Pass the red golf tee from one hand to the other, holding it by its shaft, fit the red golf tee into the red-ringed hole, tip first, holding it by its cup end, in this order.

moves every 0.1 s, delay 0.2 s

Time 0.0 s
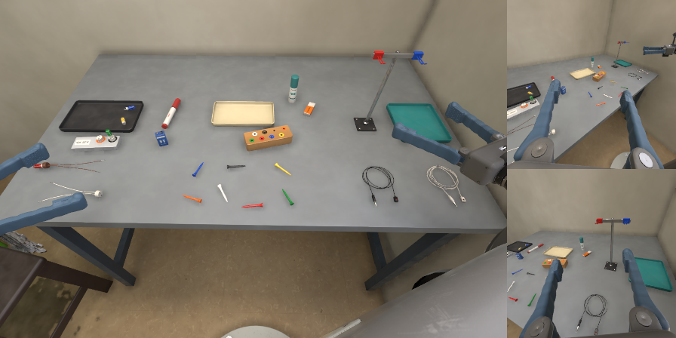C553 R588593353463521591592495539124e593505329 L420591316566520572572507431124e371597188

hold
Le494491499
Le485476497
L500500500e478464497
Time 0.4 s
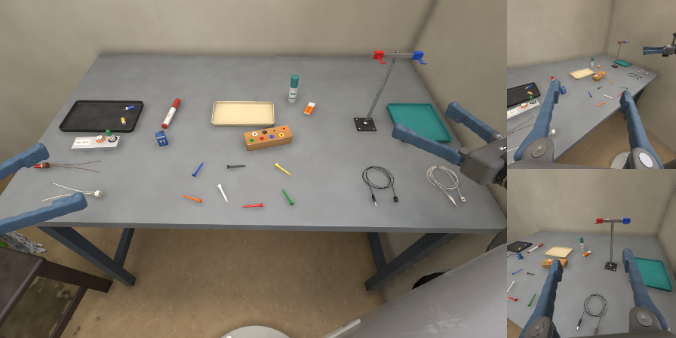C553 R588593353463521591592495539124e593505329 L420591316566520572572507431124e371597188

Le477460498
L500500500e479461499
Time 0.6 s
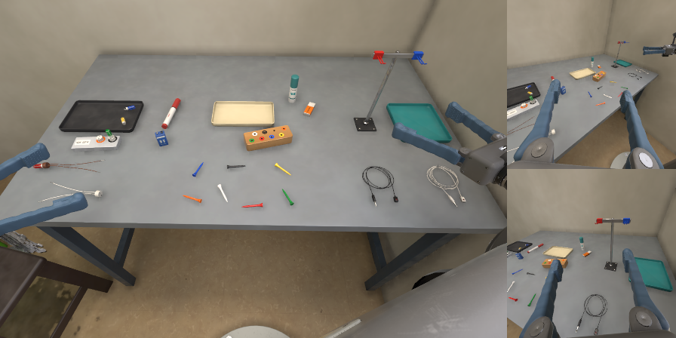C553 R588593353463521591592495539124e593505329 L420591317566520572572507431124e367590188

Le482464501
Le485467502
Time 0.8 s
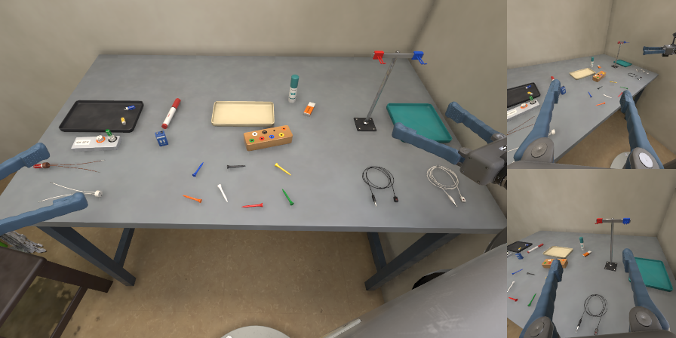C553 R588593353463521591592495539124e593505329 L421591317566520572572507431124e365586187

Le488470503
Le490473503
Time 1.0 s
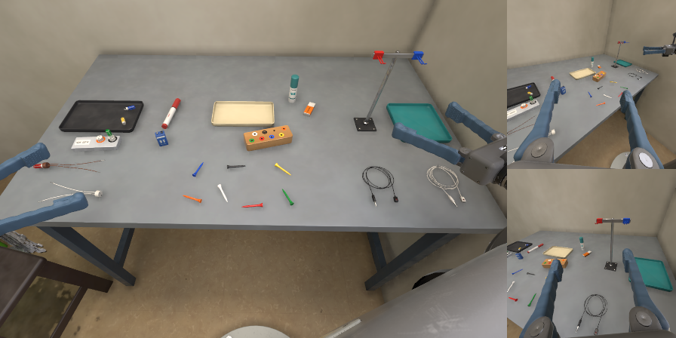C553 R588593353463521591592495539124e593505329 L421590317566520572572507431124e362580188

Le491476504
L501501500501500500460e493481504
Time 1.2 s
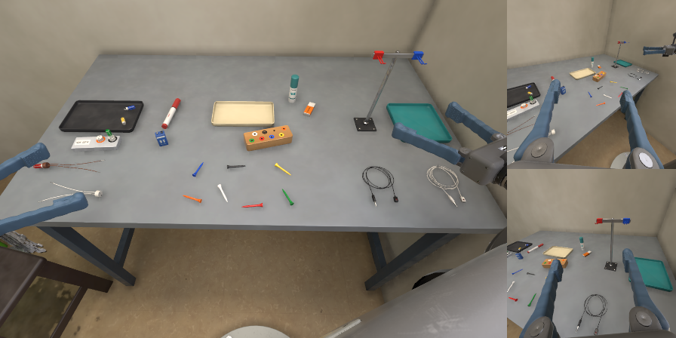C553 R588593353463521591592495539124e593505329 L420591317566520572572507431124e358572188

L508508502503499501460e499498504
L517516504507498503460e505517503
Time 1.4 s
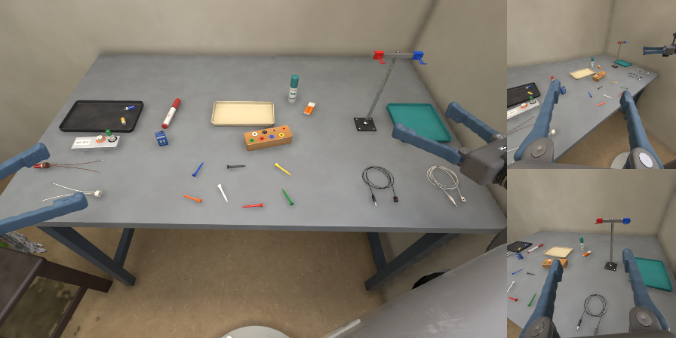C553 R588593353463521591592495539124e593505329 L420591317566520572573507432124e357570189

L529527506511495505500e511534504
L536532507513492507460
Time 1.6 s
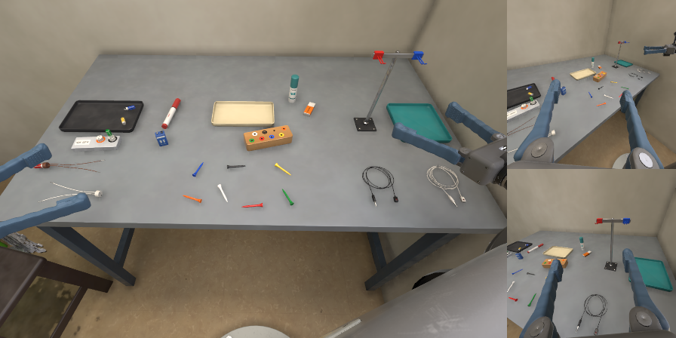C553 R588593353463521591592495539124e593505329 L423593317565518573573510432115e357570190

L539532508511490508460
L538528507508489509460e499506527
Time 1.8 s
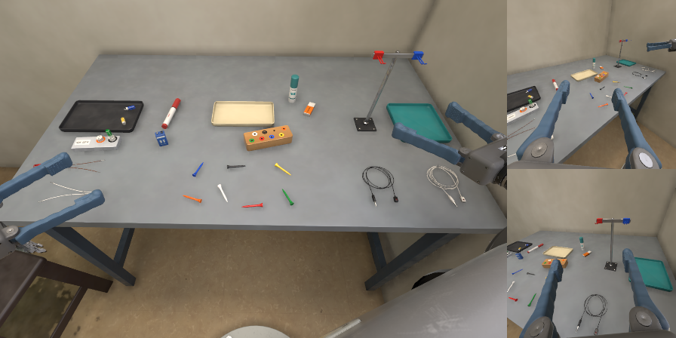C553 R588593353463521591592495539124e593505329 L427597318563516576574516435084e358573190

L537524507505488510460e494495538
L539524508502488514460e494493552
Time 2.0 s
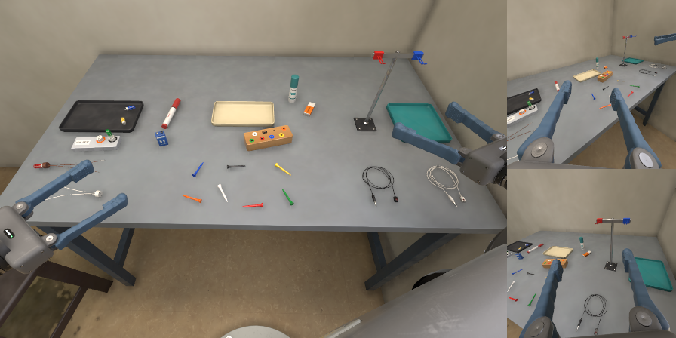C553 R588593353463521591592495539124e593505329 L436604320556513582578526443061e361580194

L541528510498488518500
L544531511494489523500
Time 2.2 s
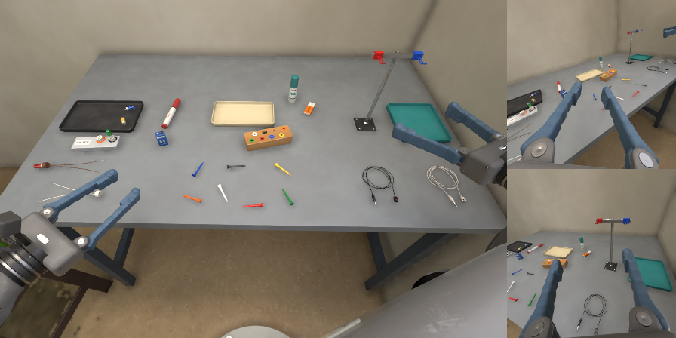C553 R588593353463521591592495539124e593505329 L441606321551513585580531448037e360580198

L547531511491491527500
L547529509488494528500
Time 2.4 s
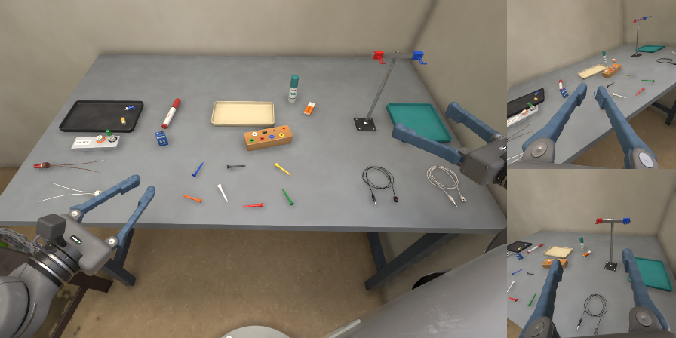C553 R588593353463521591592495539124e593505329 L448611323542519589579539454021e360580208

L545525508486496528500
L542521506484498527500
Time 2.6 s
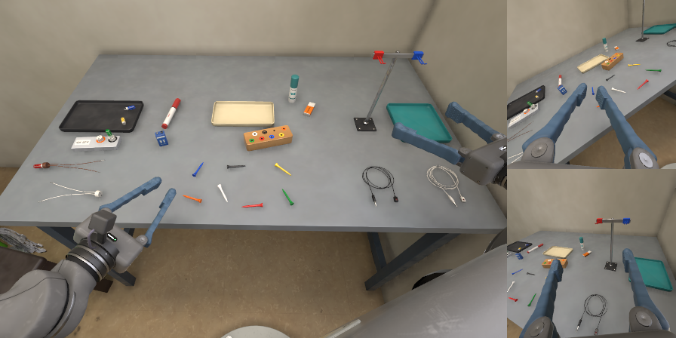C553 R588593353463521591592495539124e593505329 L457616325534529589575549456021e362582222

L539518506483501525500
L535515505482502522500e545487571
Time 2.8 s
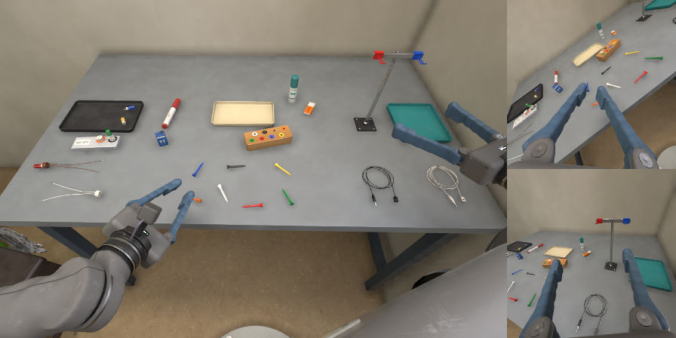C553 R588593353463521591592495538124e593505329 L465620327526542587567557453021e368584238

L530512504483503518500e545519538
L527509503483504515500e551553509
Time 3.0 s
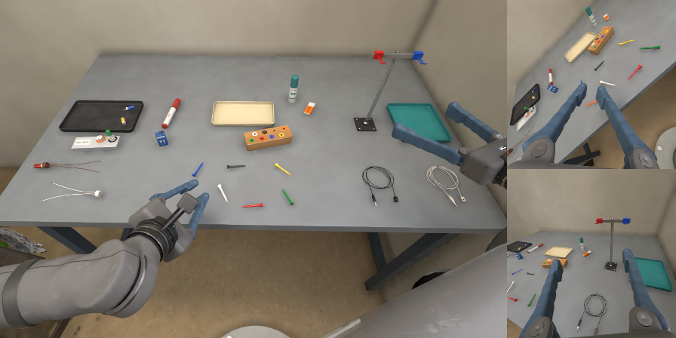C553 R588593353463521591592495538124e593505329 L472624328520554582558561446021e376583253

L526511503481506513500e559569496
L526512503479507513500e564556502
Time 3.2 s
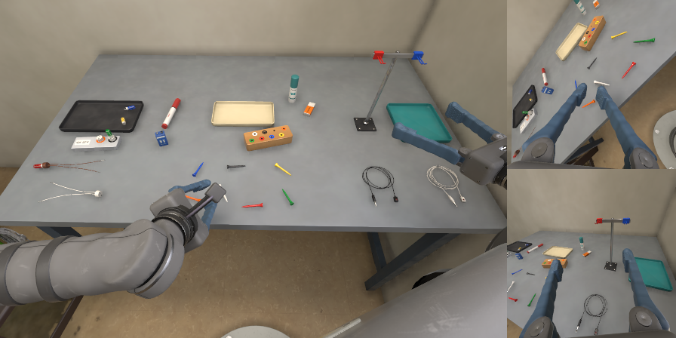C553 R588593353463521591592495539124e593505329 L478626329514566574548561437021e388589262

L526513504478508513500e564537511
L526513503478509512500e561521517
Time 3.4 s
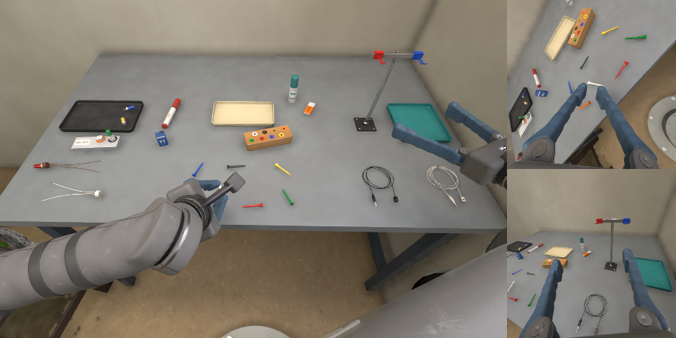C553 R588593353463521591592495539124e593505329 L482627330512573567543557430021e393595262

L524514502478510510500e555510519
L523515502478510509500e550503519
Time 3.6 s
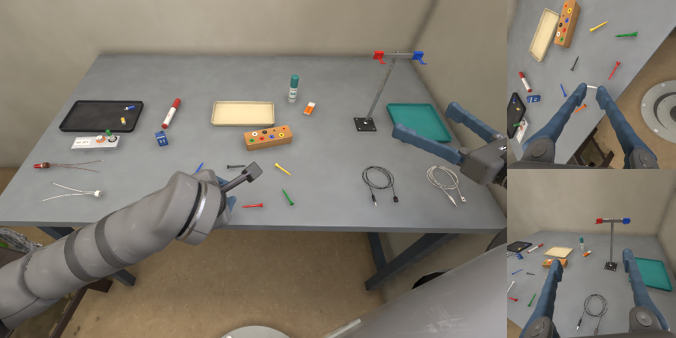C553 R588593353463521591592495539124e593505329 L487630330509584553533547419021e410604265

L521516502478510508500e547497519
L520516501478510507500e545494519
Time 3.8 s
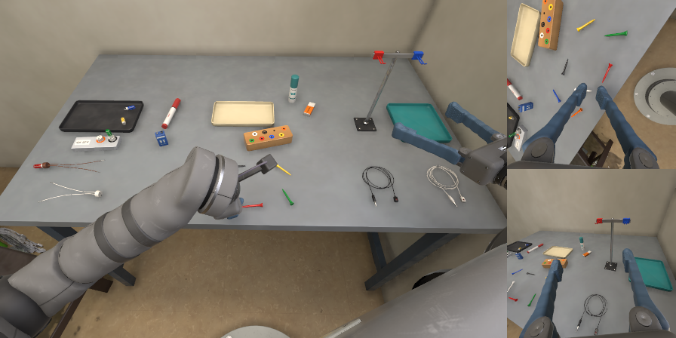C553 R588593353463521591592495539124e593505329 L491633331507591540526537411021e419605268

L518515501478510506500e542491518
L517514500479509505500e539489517
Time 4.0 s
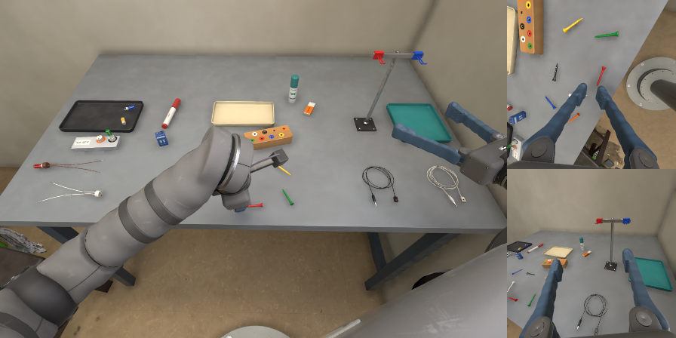C553 R588593353463521591592495539124e593505329 L495636331505596527519526405021e427604272

L513511500483507504500e533490513
L510508500488505503500e526493508
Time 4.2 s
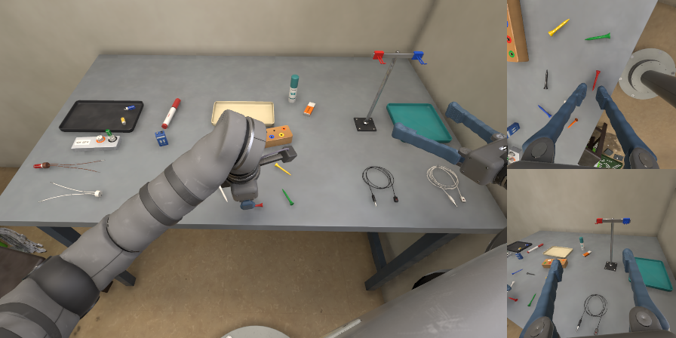C553 R588593353463521591592495539124e593505329 L497638331503599516514516402021e431604273

L506505500493503502500e517497503
L503503500496502501500e511500501
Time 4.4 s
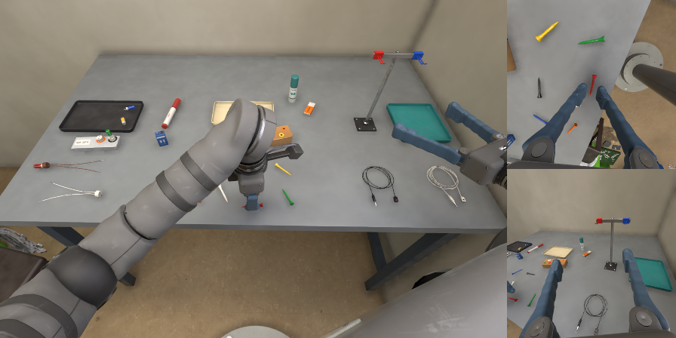C553 R588593353463521591592495539124e593505329 L500640331501600504509504400021e439601277

L502502500e507502499
L501501500499501500500e505502498
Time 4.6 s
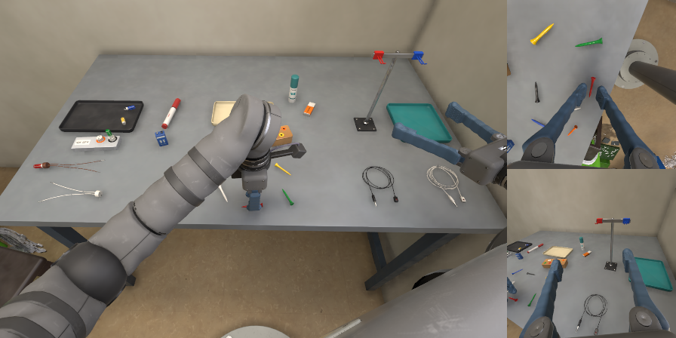C553 R588593353463521591592495539124e593505329 L501641331500600501507501400021e442600277

hold
hold
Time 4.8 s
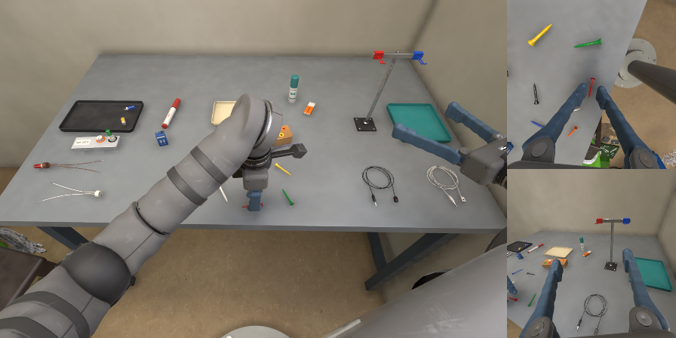C553 R588593353463521591592495539124e593505329 L501641331500600500507500400021e443601277

hold
L500505501500500500494
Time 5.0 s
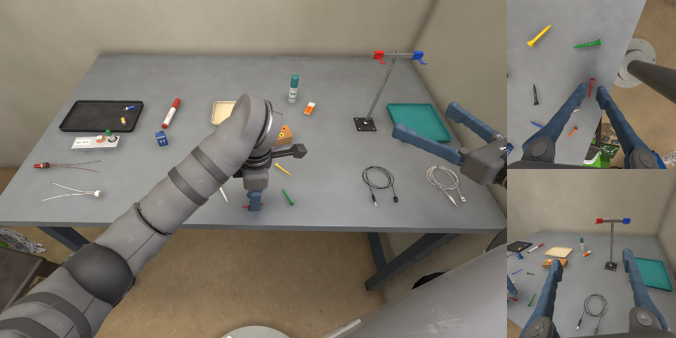C553 R588593353463521591592495539124e593505329 L501641331500600500506500400021e443601277

L499510501e506507494
L499512501e508510491
L500511500e509510491
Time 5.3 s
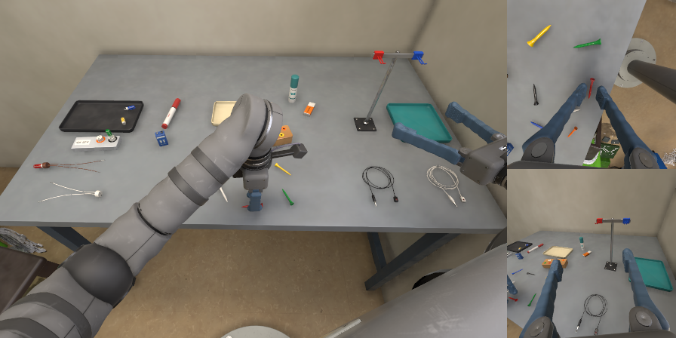C553 R588593353463521591592495539124e593505329 L501641331500600500506500400021e443601276

L500509501
L500508500
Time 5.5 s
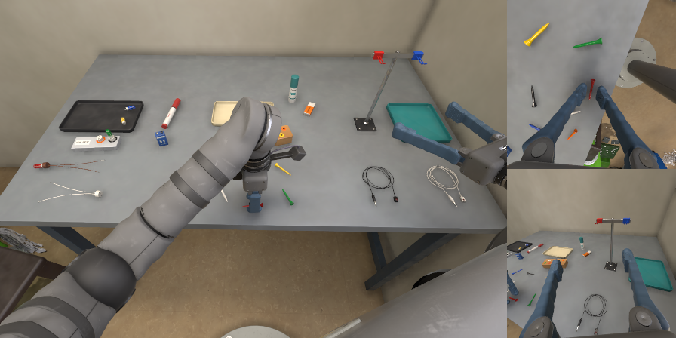C553 R588593353463521591592495539124e593505329 L501644331500600499506499400020e445603275

L500508500
L500508500
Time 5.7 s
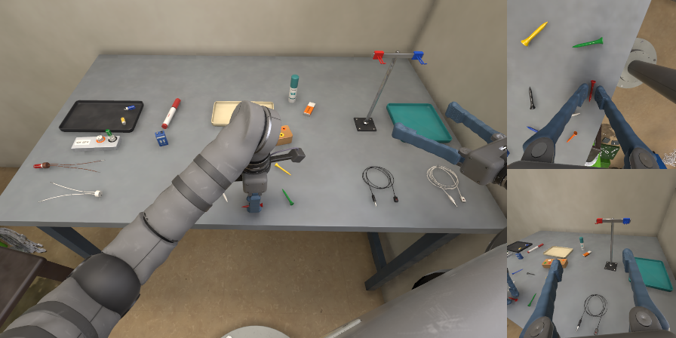C553 R588593353463521591592495539124e593505329 L501646331500600500506500400015e446605273

hold
L500507500500499501495
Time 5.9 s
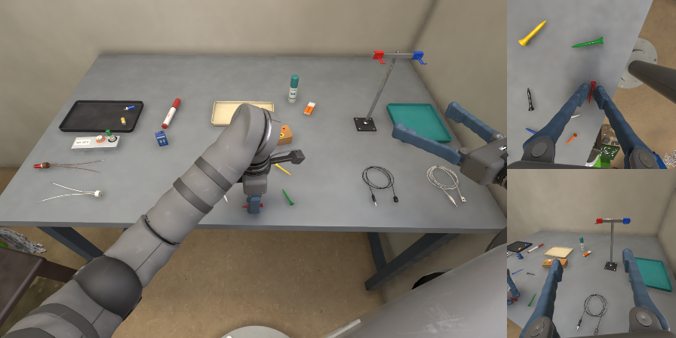C553 R588593353463521591592495539124e593505329 L501646331500600500506500400014e446605273

hold
hold
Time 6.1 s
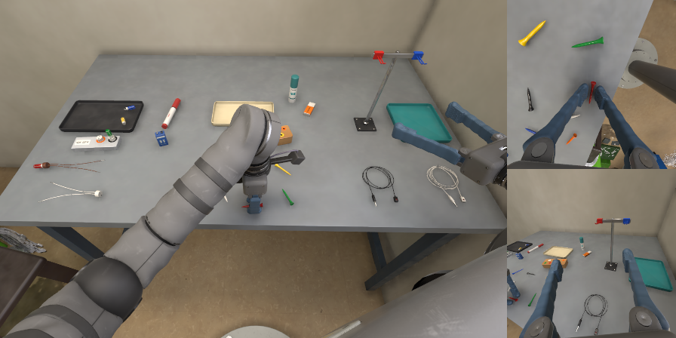C553 R588593353463521591592495539124e593505329 L501647331500600500506500400014e446605273

L500507500500500500500
L500506500500500500491
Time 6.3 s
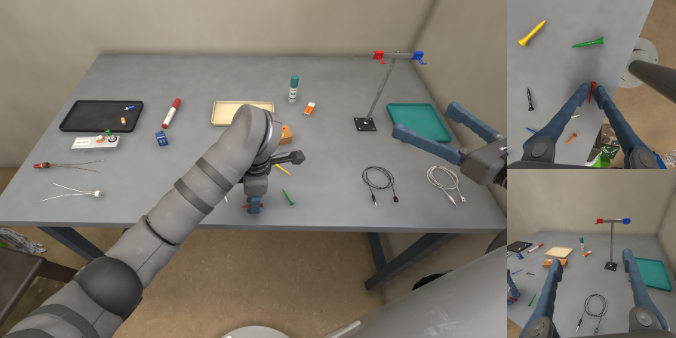C553 R588593353463521591592495539124e593505329 L501647331500600500507500400011e447605273

L500507500500500500500
hold
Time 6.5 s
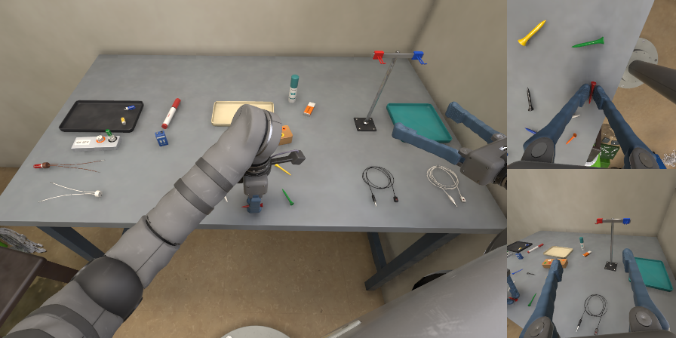C553 R588593353463521591592495539124e593505329 L501647331500600500507500400006e447605273

L500506500
L500505500
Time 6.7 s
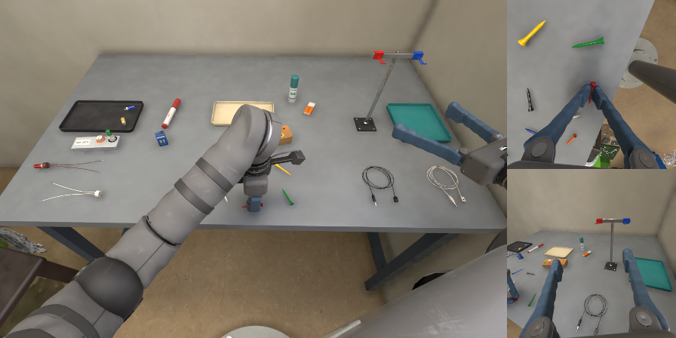C553 R588593353463521591592495539124e593505329 L501647332500600500507500400003e447605273

hold
L500504500
L500501500
L500498500
L500492500
L500485500
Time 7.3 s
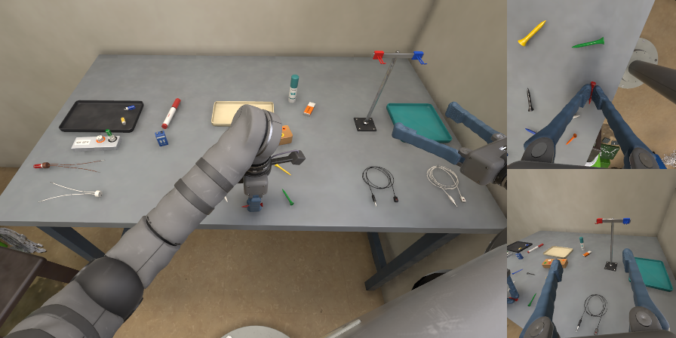C553 R588593353463521591592495539124e593505329 L501647332500600500507500400003e447605273

L500480500
L500479500
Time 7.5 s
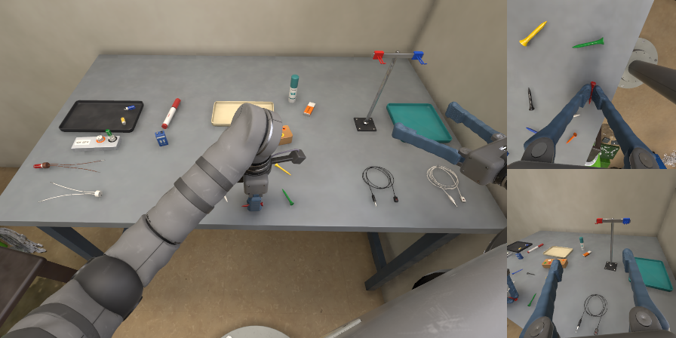C553 R588593353463521591592495539124e593505329 L501645332500600500507500400003e446605273

L500483500
L500489500
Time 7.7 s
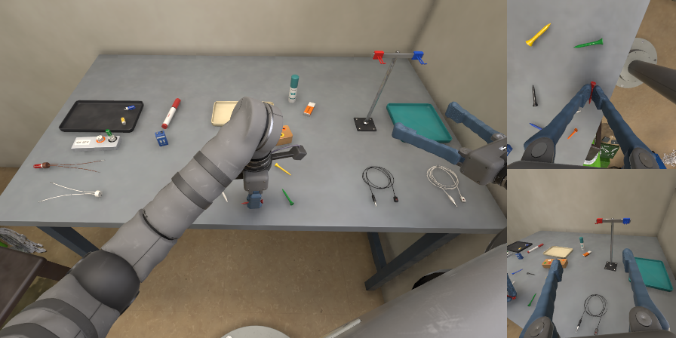C553 R588593353463521591592495539124e593505329 L501642332500600500507500400003e445603275

hold
L500497500
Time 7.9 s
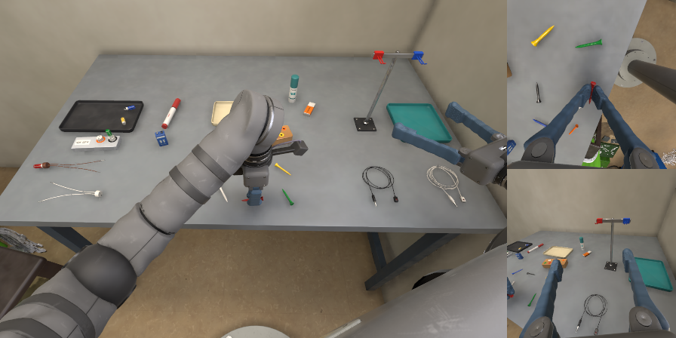C553 R588593353463521591592495539124e593505329 L501638331500600500507500400003e444601277

L500498500
hold
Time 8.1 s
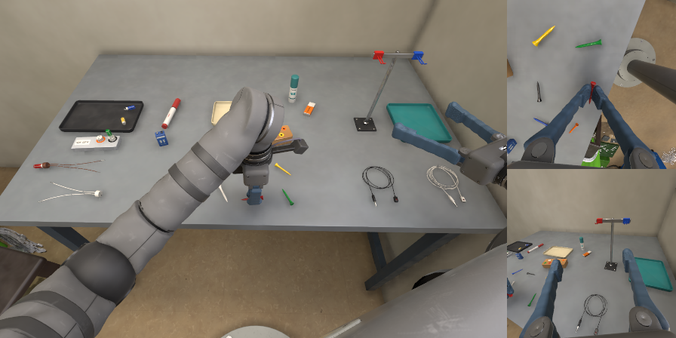C553 R588593353463521591592495539124e593505329 L501638331500600500507500400003e444600277

hold
hold
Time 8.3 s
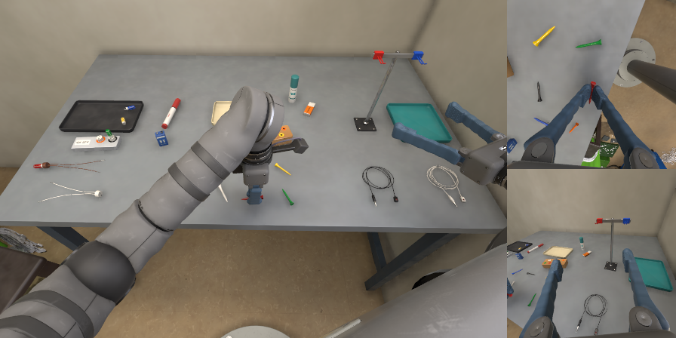C553 R588593353463521591592495539124e593505329 L501638331500600500507500400003e444600277

L500500499500493500500
L500500498500486500500
L501500496500477500500
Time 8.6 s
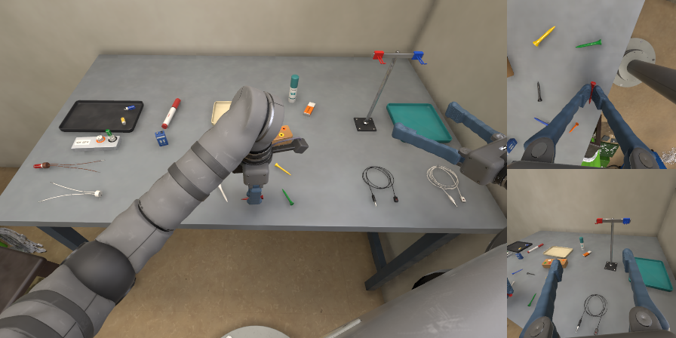C553 R588593353463521591592495539124e593505329 L501638331500600500507500400003e444600277

L501501495500471500500
L501501495500466500500
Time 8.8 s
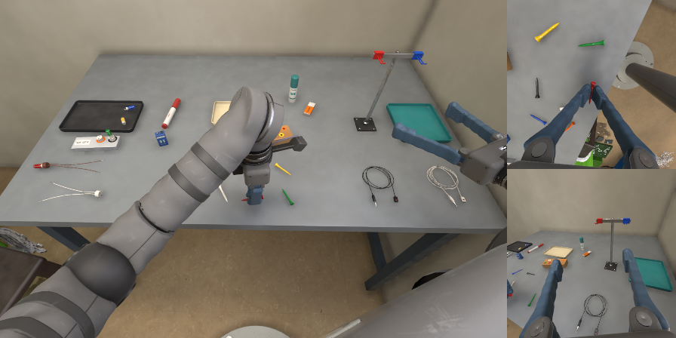C553 R588593353463521591592495539124e593505329 L501638331500600500521500402003e445601277

L500501495500463500500
L500501495500462500500e503506494
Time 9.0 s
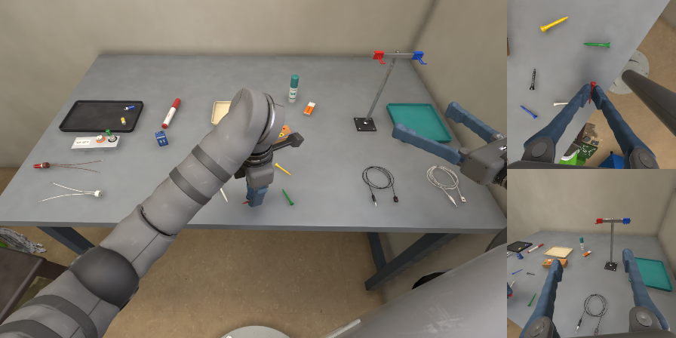C553 R588593353463521591592495539124e593505329 L501638330500600500535500406003e445602276

L500501494500462501500e501505496
L500501494500462501500e499503497
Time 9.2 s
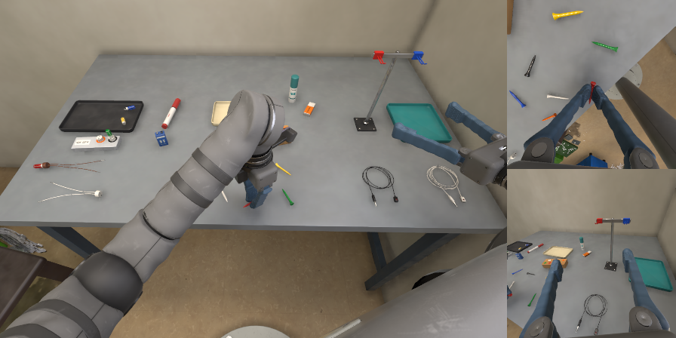C553 R588593353463521591592495539124e593505329 L501638329500600500555500417003e447603275

L501501494500462500500e499504497
L500501494500462500500e498504497
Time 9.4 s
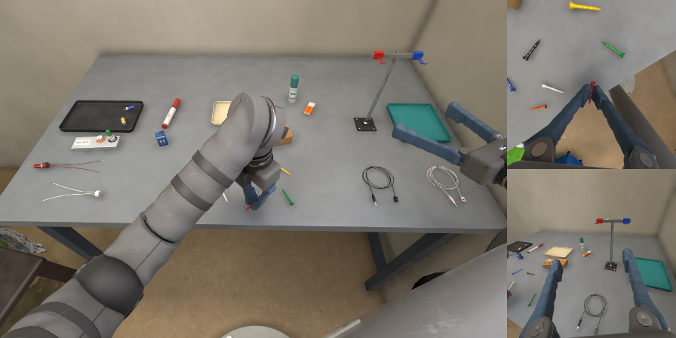C553 R588593353463521591592495539124e593505329 L501638328500600500573500432003e447604274

L500502494500462500500e499505496
L500508490500464500500e500509491
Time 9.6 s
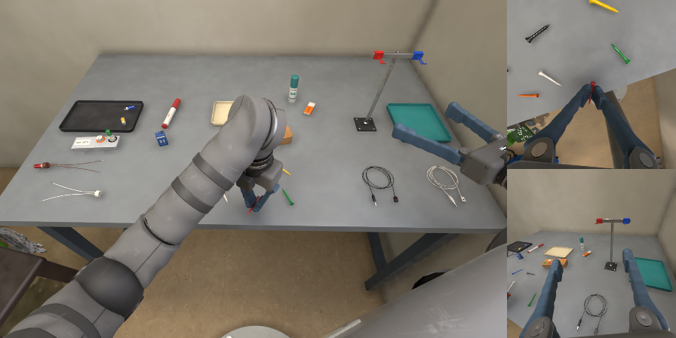C553 R588593353463521591592495539124e593505329 L501638327500600500587500451003e447605273

L501515486500468500500e499513487
L500519485500478500500
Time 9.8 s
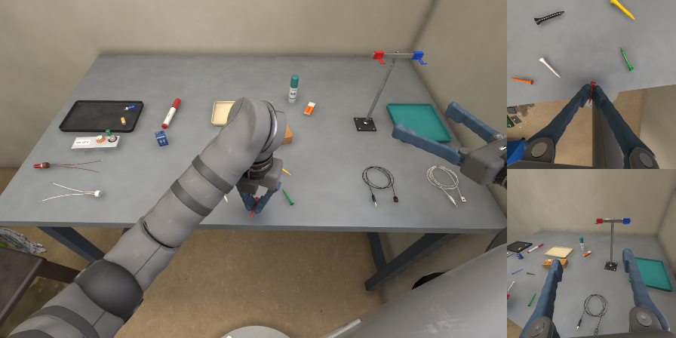C553 R588593353463521591592495539124e593505329 L501639326500600500596500472003e447606272

L500518486500488500500
L500514490e497509490
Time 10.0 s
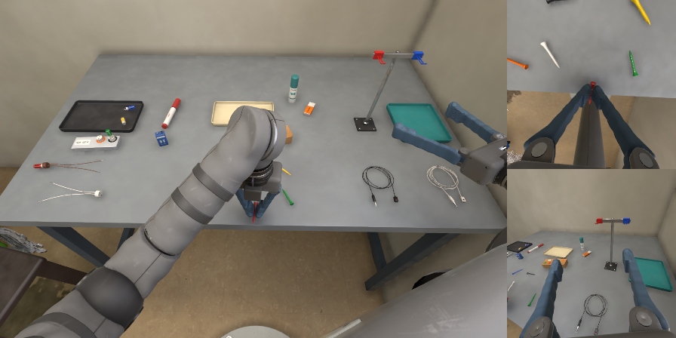C553 R588593353463521591592495539124e593505329 L502642323500600500600500494003e446609269

L500508494e496504496
L500504497e497501499
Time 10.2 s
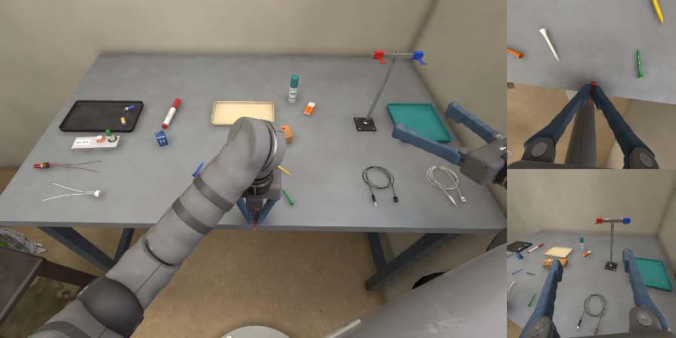C553 R588593353463521591592495539124e593505329 L501645321500600500600500497003e447611267

L500503498e499501499
L500502499500499500500
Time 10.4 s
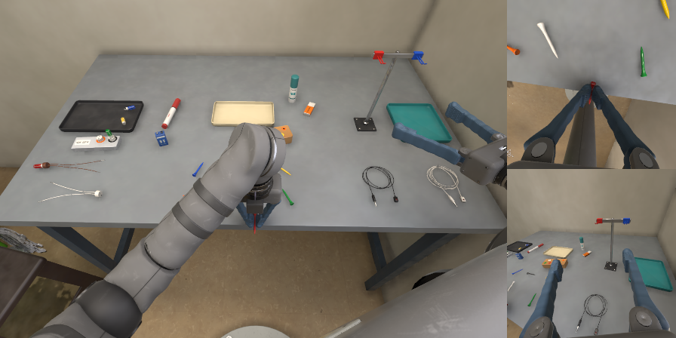C553 R588593353463521591592495539124e593505329 L501646320500600500600500498003e446612266

hold
hold
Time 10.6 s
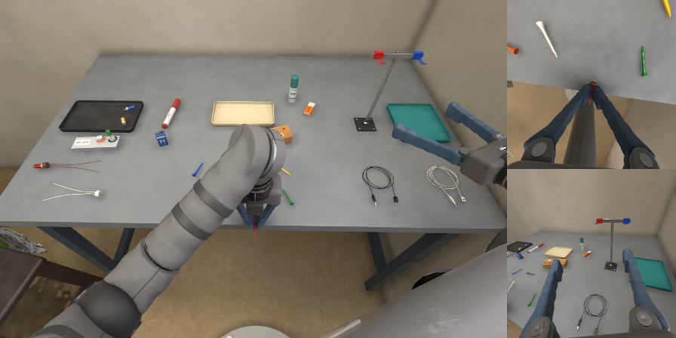C553 R588593353463521591592495539124e593505329 L501647320500600500600500498003e446612266

hold
L500500500500500500510
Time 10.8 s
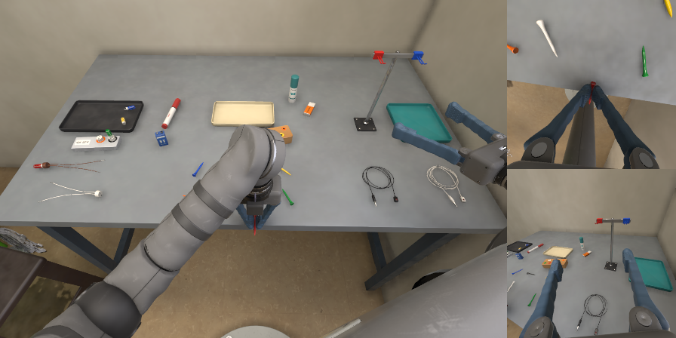C553 R588593353463521591592495539124e593505329 L501647320500600500600500499003e446612266

L500500500500500500508
hold
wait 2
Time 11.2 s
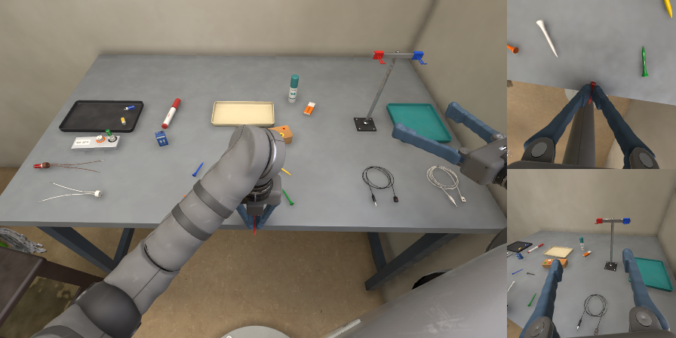C553 R588593353463521591592495539124e593505329 L501647320500600500600500499004e446612266

hold
L500499500502500500500
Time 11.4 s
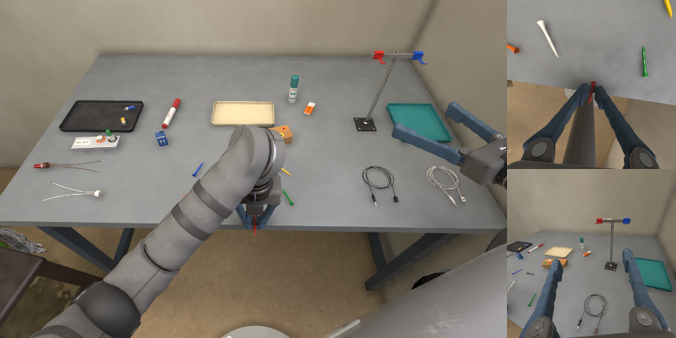C553 R588593353463521591592495539124e593505329 L501646320500600500600500498014e446612266

L500498499505500500500
L500497499510500500500
